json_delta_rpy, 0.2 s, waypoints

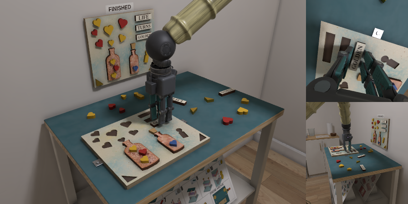R 648 62 42, 0 0 -100, -99 12 0, 30. Base. Camera 157 582 477, 63 -62 -47, -71 -70 -2

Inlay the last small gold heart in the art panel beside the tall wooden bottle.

{"arm": {"position": {"x": 5.5, "y": -0.8, "z": 14.8}, "rotation": {"roll": 0.0, "pitch": 0.0, "yaw": -2.5}, "grip": 0.39}}
